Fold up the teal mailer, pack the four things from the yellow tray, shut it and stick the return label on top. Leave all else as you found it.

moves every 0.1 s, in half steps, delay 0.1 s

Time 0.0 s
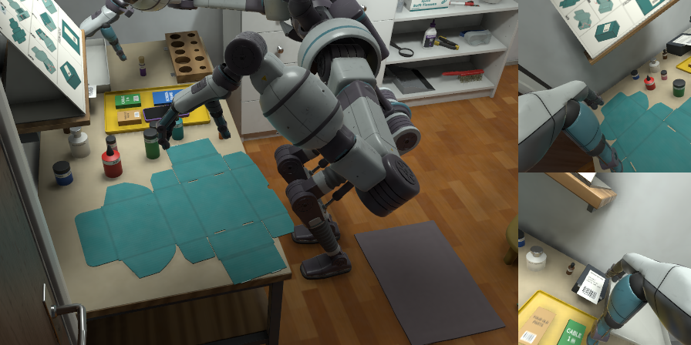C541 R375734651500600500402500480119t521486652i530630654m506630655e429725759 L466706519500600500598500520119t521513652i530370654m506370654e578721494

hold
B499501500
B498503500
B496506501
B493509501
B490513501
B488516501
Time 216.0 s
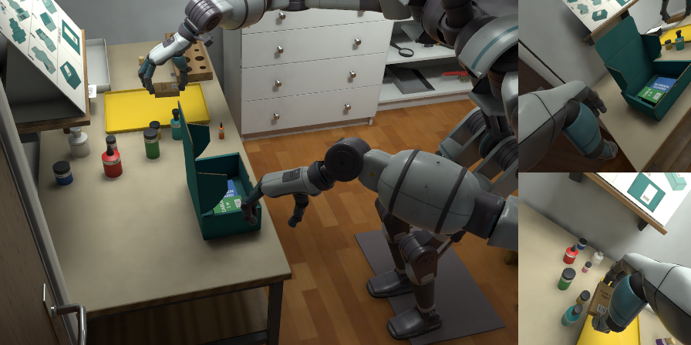C541 R439738616494600499403494475070t522513653i530602654m506603654e533703717 L513735480486599500599514494070t522487653i529397655m506397654e648688425

R628498455497498503500
R628502455497498503500
R626500455499498504500
R624502454499498504500e507510504
R618504446499498504500e495514487
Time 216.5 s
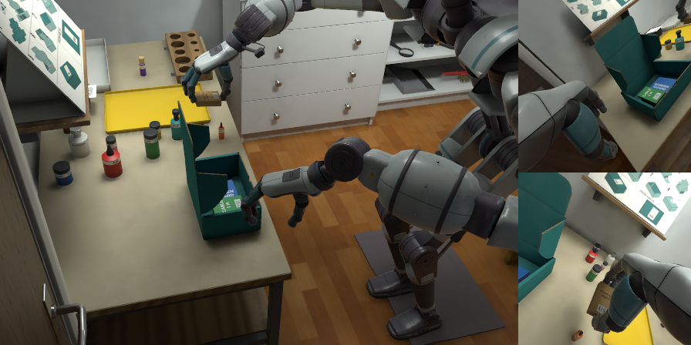C541 R468737605489599497404488474070t522513653i530602654m506603654e537705722 L513735480486599500599514494070t522487653i529397655m506397654e648688425

R608506436499498501500e482524467
R589512416499498501500e465540435
R568514397500500503500e449546407 L499500499
R555518382500500503500e444550383
R544518375e447546372
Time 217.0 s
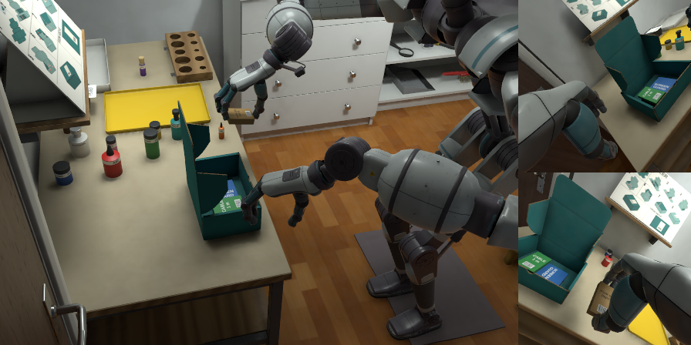C541 R491739584484599495405484473070t522513653i530602654m506603654e531713711 L513735480486599500599514494070t522487653i529397655m506397654e648688425

R534520374499500501500e454542367
R522518376e461534369
R493520390501498499500e470524385
R459520408501498496500e478510409
R424524435501500493500e485500440
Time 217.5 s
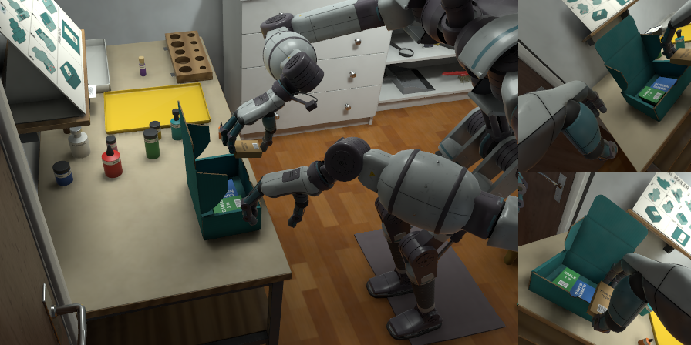C541 R495745553485599496405484473070t522512653i530602654m506603654e519722678 L513735480486599500599514494070t522487653i529397655m506397654e648688425

R405524459502500491500e489492462
R430516482501500493500
hold
hold
hold
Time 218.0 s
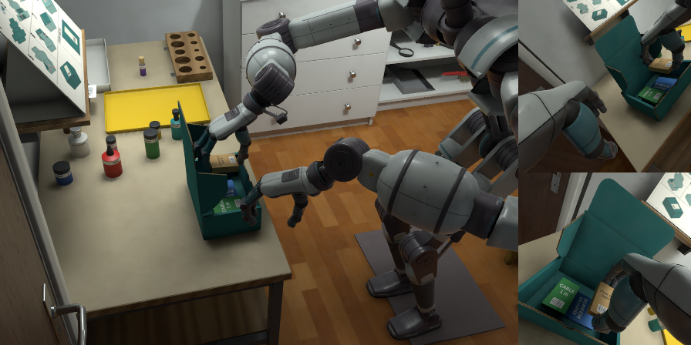C541 R480749545491600498404490473070t522513653i530602654m506603654e516721667 L513735480486599500599514494070t522487653i529397655m506397654e648688425

hold
R497500500499500501500
R494514497500498497500
R487536496502498491500
R483554495502498489500
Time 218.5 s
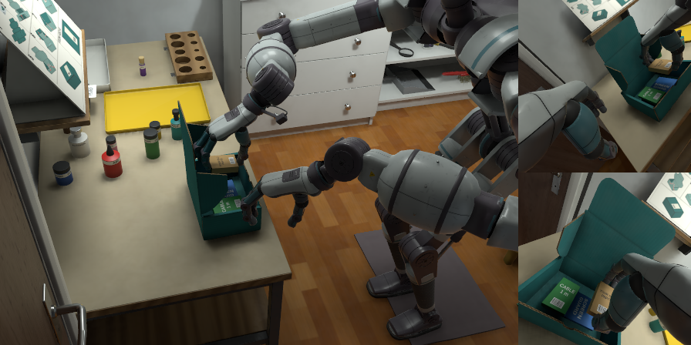C541 R479752545493600498404492472070t522513653i530602654m506603654e517723668 L513735480486599500599514494070t522487653i529397655m506397654e648688425

R484558494501498490500e507514495
R488554495501498493500
R491546498501500496500
R494540500501500496500
R496532499
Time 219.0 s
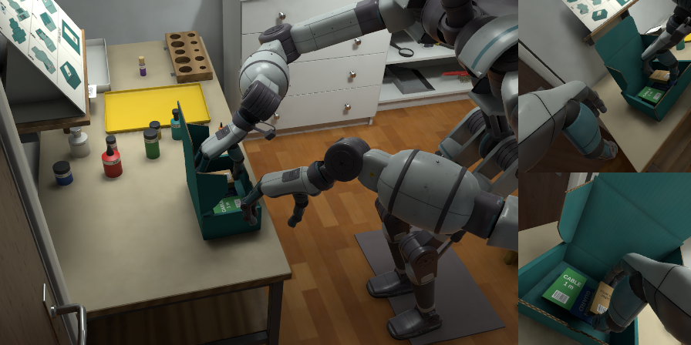C541 R477764544499600499404499471070t522512653i530602654m506603654e519726667 L513735480486599500599514494070t522487653i529397655m506397654e648688425

R497524500
hold
hold
hold
Rt501506500i500496500m500498500
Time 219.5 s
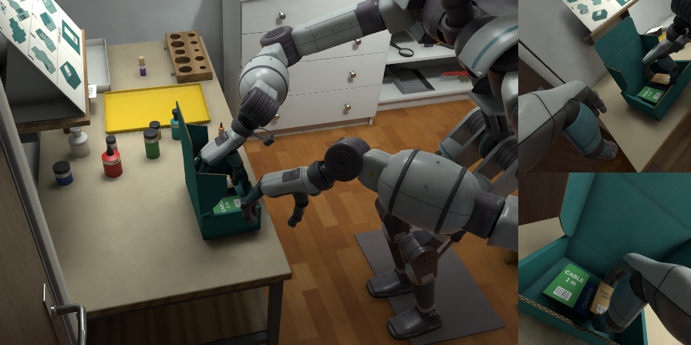C541 R477768544500600499404500471070t522512653i530602654m506603654e520728667 L513735480486599500599514494070t522487653i529397655m506397654e648688425

Rt500501500i500500501m500499500
Rt500499500i500501500m500501500
hold
Rt500499500i500501500m500502500
Ri500501500m500502500
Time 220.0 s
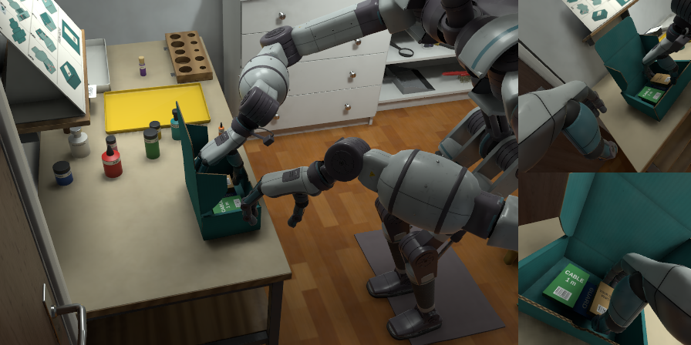C541 R477768544500600499404500471074t522510653i530604654m506604654e520728667 L513735480486599500599514494070t522487653i529397655m506397654e648688425

Rt500497500i500504500m500504500
Ri500503500m500505500
hold
hold
hold
hold
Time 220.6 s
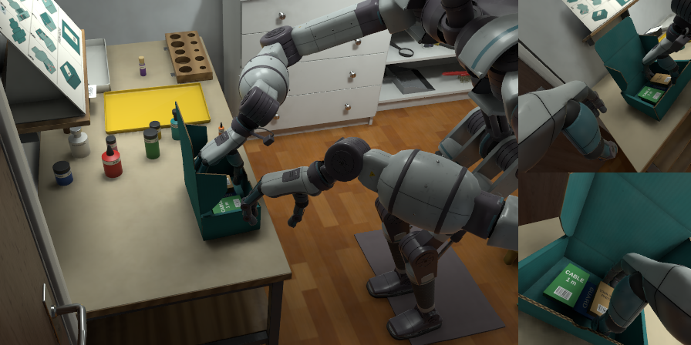C541 R477768544500600499404500471080t522508653i530607655m506609654e520728667 L513735480486599500599514494070t522487653i529397655m506397654e648688425

R499488499
R500466500m500501499
R500460500e489480498
R500478500
Rm500499500
Rt500501500m500498501
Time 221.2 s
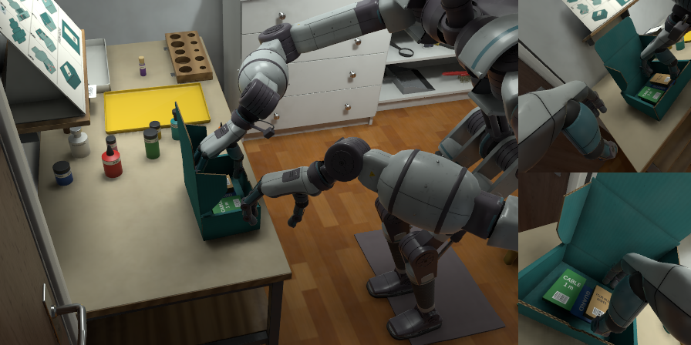C541 R477762544500600499404499471081t522507653i530607655m506609654e518725666 L513735480486599500599514494070t522487653i529397655m506397654e648688425

hold
R507474504499498504500t500504500i500497500m500497501 L492482523500496500500t500496500i500504500m500504500
R520428508498496511500t500507500i500493500m500494500 L479452565500488500500t500492500i500507500m500507500
R545406517496496516500t499510500i500490500m500492500e491468524 L467426600500482500500t500489500i500510500m500510500
R575422528495498517500t499511500i500489500m500490500e497478533 L464418613500480500500t500489500i500511500m500511500
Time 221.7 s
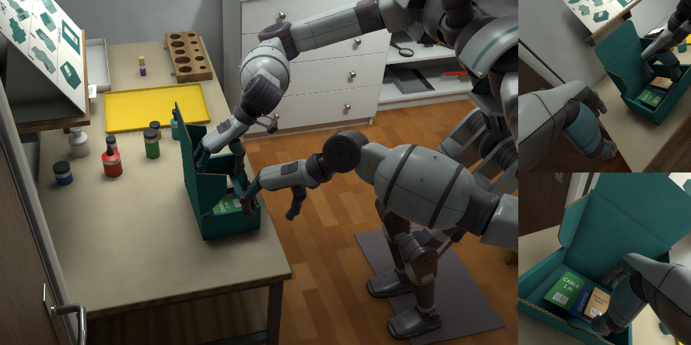C541 R479753545494600498405494469072t522512653i530603655m506604654e517722669 L510729488486599500599514499060t522482653i529402655m506401655e637690427

R585450546495500514500t500511500i500489500m500489500e508494545 L464418613499480499500t500490500i500511500m500511500
R579474565496500510500t500510500i500489500m500488500e517502562 L463420610499480499500t500491500i500506500m500510500
R547486587t500509500i500489500m500489500e525494588 L456418607499482501500t500493500i500505500m500505500e349486549
R509494609498498496500t500509500i500495500m500495500e536484617 L445422599499482501500t500498500i500504500m500504500e351478558
R471498620492496485500t500503500i500496500m500495500e548472640 L427426585497484500500t500498500e356472568
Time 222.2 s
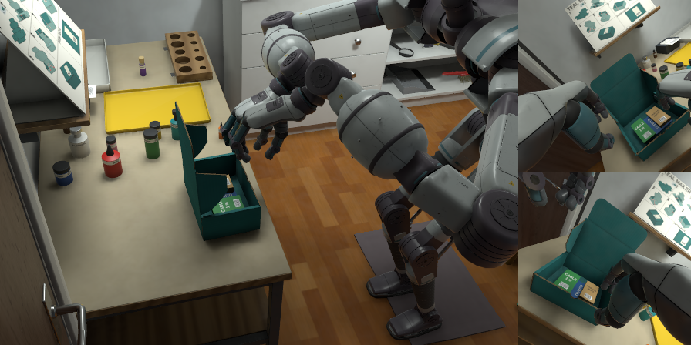C541 R496742561484599494406483469040t521527653i530586655m506587655e522720689 L500708516486599498597514517034t522469653i529414655m506415655e601689438

R441502620486494474500t500503500i500498500e558462646 L407434572499484499500t500496499i500503499m500503499e363468575
R416508602480490465500t500499500i500499500m500499500 L392442558499486499500t499500500i501500500m500501500e377466577
R397510576472486463500t500506499i500495499m500498499 L386452547500488500500t500499500i500502500e393468578
R383514542463484466500t500501500i500499500m500499500 L381474535499490501500i500499501m500499501e411478573
R372518509456482471500t500502500i500499500m500499500 L376500522m500499500e426490568
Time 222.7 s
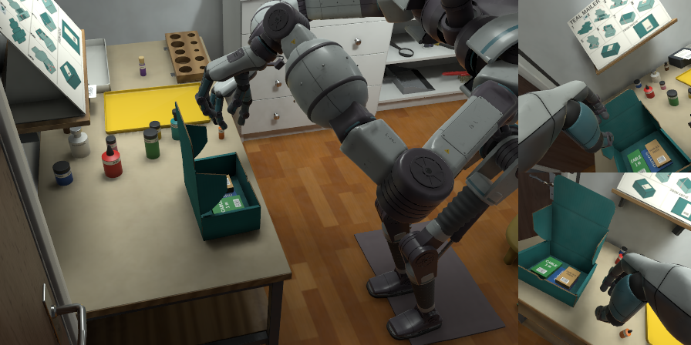C541 R481744584507598481407499463033t521531653i530583655m506584654e534713714 L477694531488599496595513529030t521467653i530417654m506417654e575683454

R366522480454484476500t501506499i500497499m500497500 L400514511500496503500i500499500e451500550
R367526459455486481500t500501500i500501500m499500500 L449512502500498503500
R376526443463488485500m500501500 L489504498
R388526430468490487500t499497501i500503501
R409526416476488491500
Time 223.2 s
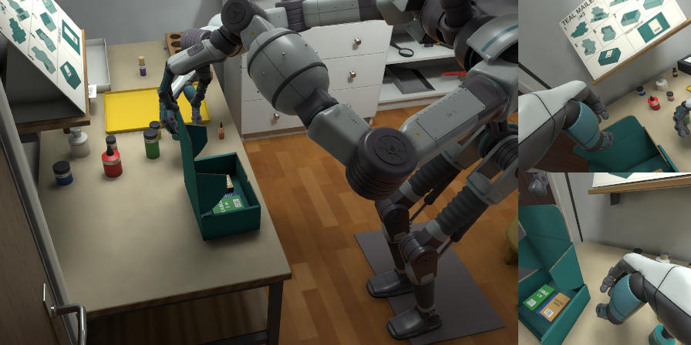C541 R446749576534579449415503448029t522534653i530582654m506583654e527722697 L458694535488599495594513532030t522467653i530417655m506417654e564681465

R438534405483484492500t500499500
R474540392488480495500m500499500
R509542381494476497500
R532538383499472501500e481506390
R541530396500474503500 L501498499
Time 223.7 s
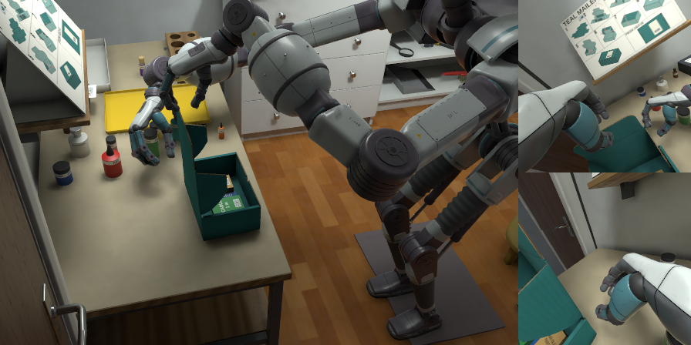C541 R437756553547570447425501434030t521533653i530583655m506583654e520727669 L458694535487599495594514532030t522467653i530417655m506417654e564682465

R541520420501478501500
R541512440500480500500
R532504462500484500500
R516502482
hold
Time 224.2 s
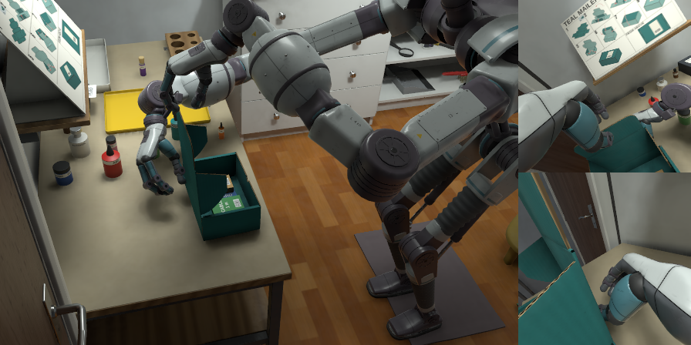C541 R448761533557570458441500420030t521533653i530583655m506583654e517727650 L458694534487599496594514532030t522467653i530417655m506417654e564682465

hold
hold
L499524501501502499500t500497500i500503500m500503500
L499546501501502496500t500495499i500504499m500502499
L497558500501502496500t499500500i500501500m500501500
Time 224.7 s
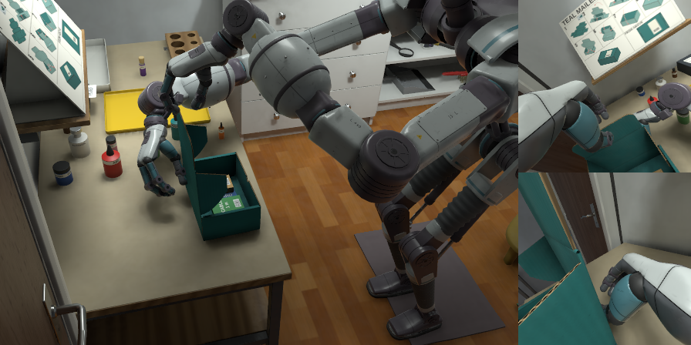C541 R448761533557571458440500420030t521533653i530583655m506583654e517727650 L458697535488599496594513531027t522466653i530418655m506418654e564682464

R500500500 L497552500t500498500i500502500m500501500
L500534500t501491498i500506499m500503499
Lt500501500i500499500m500499500
Lt500495499i500503499m500502500
Lt499505502i500497501m500499501
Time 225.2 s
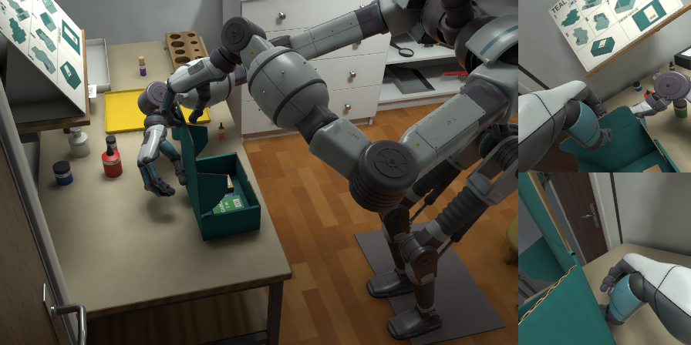C541 R448761533557571458440500420030t521533653i530583655m506583654e517727650 L458706535489599497595512530021t522461652i530421654m506419654e565688464

Li500500501
Lt500500501i500502501m500503500
Lt500495500i500505500m500505500
Lt500494500i500506500
Lt500495500i500506500m500505500
Lt500495500i500506500m500505500
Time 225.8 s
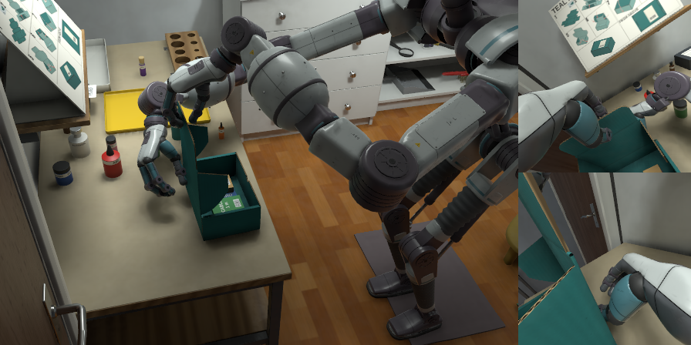C541 R448761533557570458440500420030t521533653i530583655m506583654e517727650 L458706535489599497595512531013t521459653i530426655m506424654e565688464

Lt500495500i500506500m500505500
Lt500495500i500507500m500505500
Lt500495500m500505500
Lt500495500i500502499m500505500
Lt500498499i500504499m500501500
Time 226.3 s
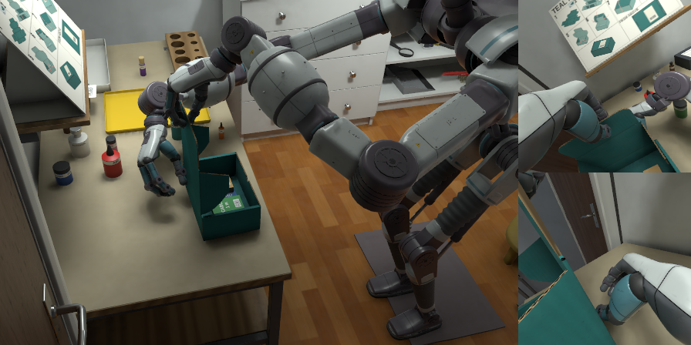C541 R448761533557570458440500420030t521533653i530583655m506583654e517727650 L458706535489599497595512531000t522453654i530433656m506432655e565688464

Lt501486495i500512496m500503498
Lt503474489i499521492m501507496
Lt504465484i498526488m501510494
Li498525488
Lt504466484i498526488m500510495
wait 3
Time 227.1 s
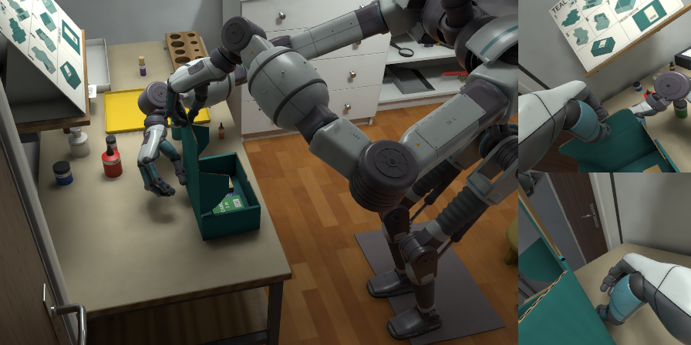C541 R448761533557570458440500420030t521533653i530583655m506583654e517727650 L458706535489599497594512531000t522451653i530435655m505434654e565688464

hold
L503500500499500504500
L517504505491500524500e523508478
L534506510483500545500
L542512514481502556500
L539516514481502559500
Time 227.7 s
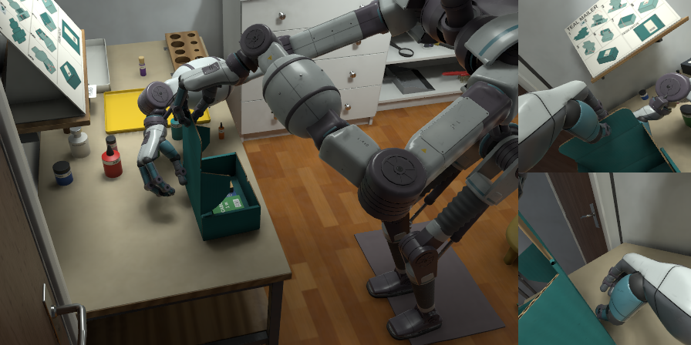C541 R448761533557570458440500420030t521533653i530583655m506583654e517727650 L462706536463592488588539529000t522451653i530434656m505433654e572693459

L532522510481500559500e540552477
L524528509481500559500e536556484
L516538506480500557500e534564493
L507548504480500557500e531570499
L497558500481500553500e526570507
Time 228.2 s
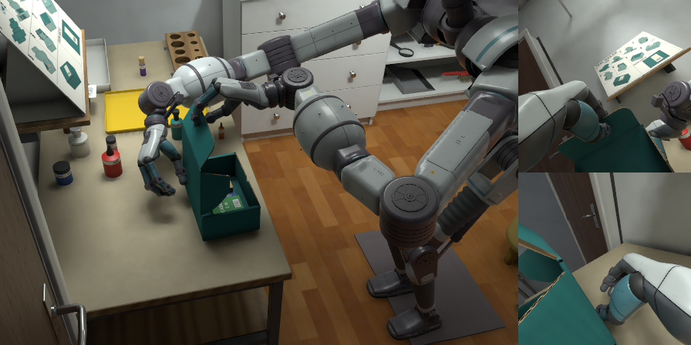C541 R448761533557571458440500420030t521533653i530583655m506583654e517728650 L467710537426563476559578520000t521450653i530434656m505433654e579704455

L491570498484502547500e520568513
Rt500498501 L484574496486502539500e513560518
L481574497488500530500e505550521
L486550498492500517500
Rt501498500
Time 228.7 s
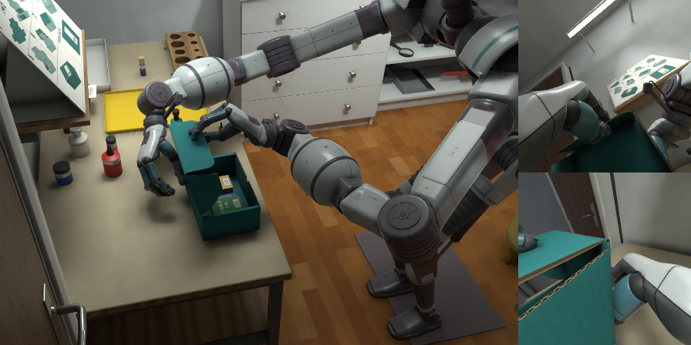C541 R448761533558570459441501419030t520533654i530583655m506583654e517727649 L464723536408527470525596508000t521452653i530434656m505433654e583720459

hold
Rt502498500
L497512500501500496500
Rt502497500
Lt503473489i498520492m501507497
Lt501491497i499507498m500502499
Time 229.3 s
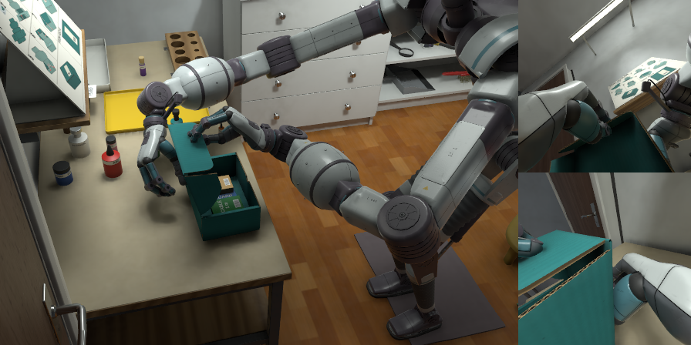C541 R448761533558570459441501419030t521533653i530583655m506583654e517727649 L464723536408525471524597508000t521452653i529434656m505433654e584721459

Lt500501500i501500500m500499500
Li503500500
Lt501500500i501500500m500499500
Lt500500499i500500499m500499500
Lt500502500i500497500m500497500
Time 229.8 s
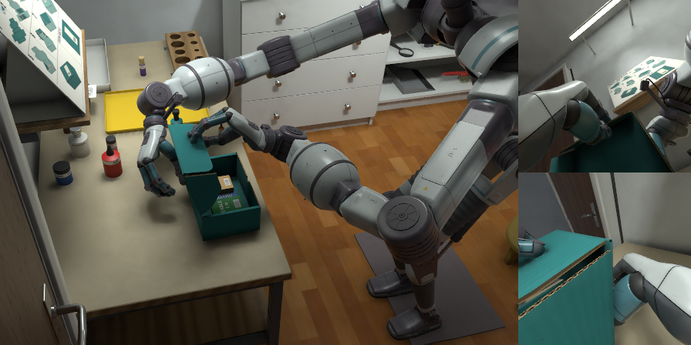C541 R448761533558570459441501419031t522532653i530583655m506583654e517727649 L464724536408527471525596508003t521455654i530431657m505431654e584721459

Rt501499500 Lt500506499i500490499m500493500
L497504500t500509499i500484499m500488500
Rt501500500 Lt500510500i499485497m501484500
Lt500510500i499486496m501483500
Rt500500501 Lt500510500i500493499m501483499
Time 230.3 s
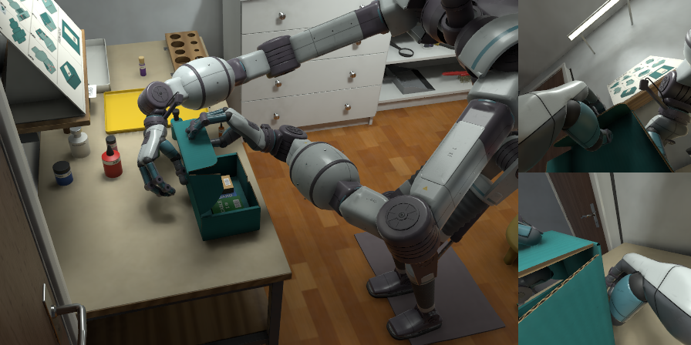C541 R448761533557570458441500420032t522532653i530583655m506583654e517727650 L464724537408527471526596508029t521464653i530415654m506415654e584721459

Rt499501500 Lt500509500i500494500m501486499
Li500497501m500498500
L500498500501500499500i500499501m500506501
L509482502504500493500i500500501m499508501
L519464506505500486500i500502501
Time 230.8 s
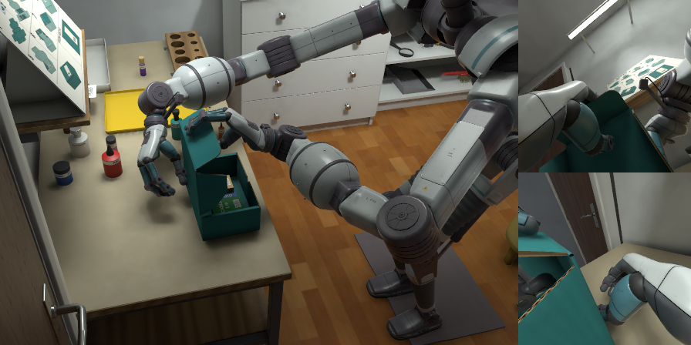C541 R448761533557570458440500420031t522532653i530583655m506583654e517727650 L463724537409529471527596509047t521474653i530407654m506406654e584721459

L526456507506500481500i500503500m500502500e501470484
L529458510506500479500e498468485
L530460509506500479500e498470487
L533466511508500477500e498474490
L533466511506500479500e495474493
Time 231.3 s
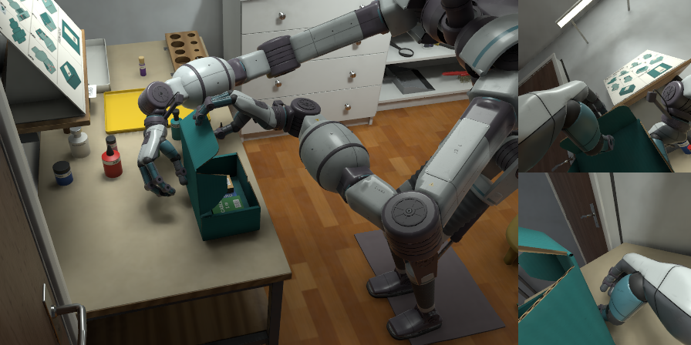C541 R448761533557570458440500420031t522533653i530583655m506583654e517727650 L472714539416548473545588515044t521474653i530410654m506409654e584713455

L533466511506500479500e491474495
L524464509507500474500e487470496
L510460504510500468500e482460499
L484454494514498458500e472444501
L458452486516498450500e461434510
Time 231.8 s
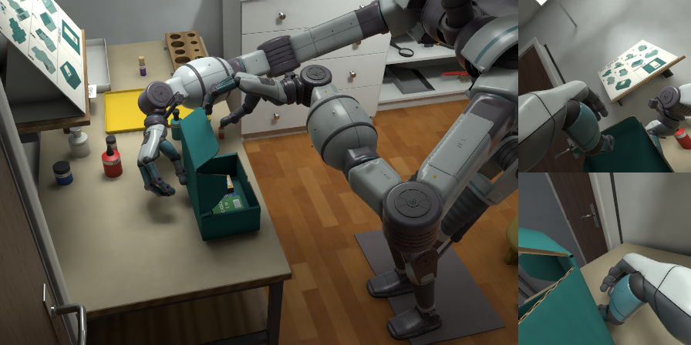C541 R448761533557571458440500420031t522533653i530583655m506583654e517727650 L477706541429567477564575520044t521474653i530410654m506409654e581707454

L440464483519500441500e455436519
L430482479520500440500e454446526
L424508476522500438500e452460535
L425524475519500444500e453472539
L453522484513500466500
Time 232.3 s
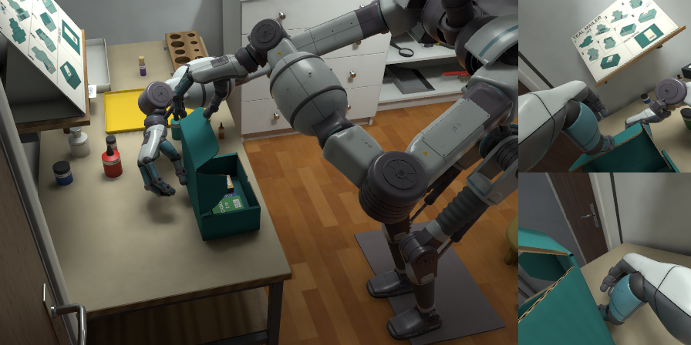C541 R448761533557570458440500420031t522533653i530583655m506583654e517727650 L462703536474596491591528530044t521474653i530410654m506410654e570692460

L483508492505500488500
L501502499
hold
L500502500500500500500
hold
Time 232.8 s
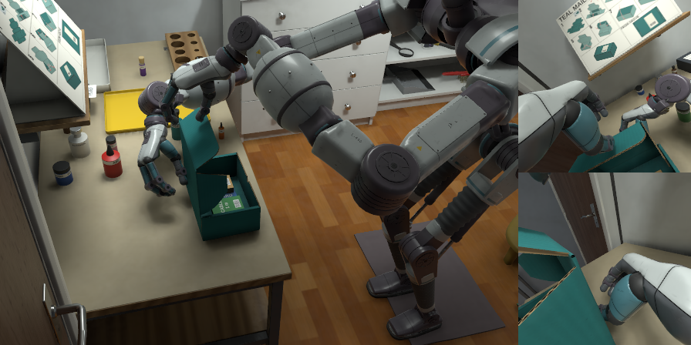C541 R448761533557571458440500420031t522533653i530583655m506583654e517727650 L459704535483598495594518530044t521474653i530410654m506410654e566690464

R497504500
hold
R500500500
hold
hold
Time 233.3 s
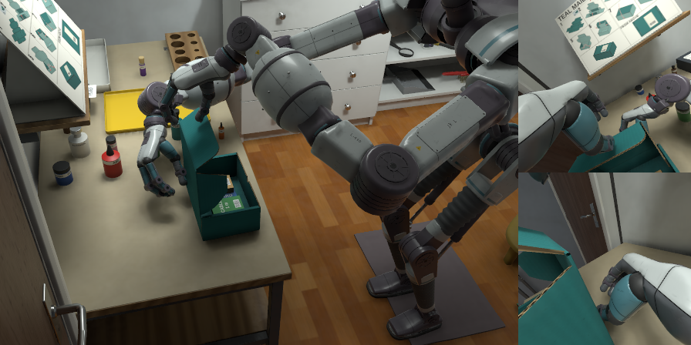C541 R448761533557570458440500420031t522533653i530583655m506583654e517727650 L458705535484599495594517530044t521474653i530410654m506410654e566690464

hold
R504502504500502500500 L497514497504502487500
R507500507500504500500 L499526499506502479500
R506500505500504500500 L510528504
L524522509501500499500
R501500501 L539518511499500507500
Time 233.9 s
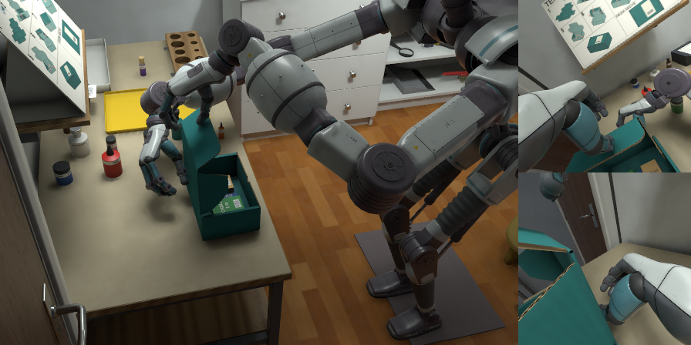C541 R449761534556571457439500421030t521533653i530583655m506583654e518729653 L459709535493600498595507530044t521474653i530410654m506410654e565691465

L546518512496500510500
L544524514498500509500e523516481
L539530514497500506500e521514484
L536534511e518518487
L533534511500500500500e514520491
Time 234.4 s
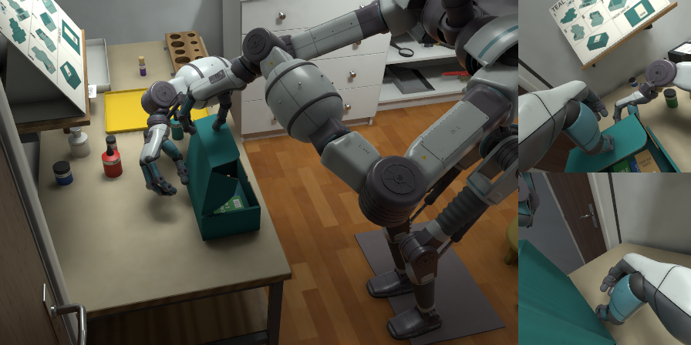C541 R449761534556571457439500421030t521533653i530583655m506583654e518729653 L470714538486599496594515530043t521473653i530410654m506410654e571696461

L519522506t501502501
L506508503
Lt501503501
hold
L500502500t500502500
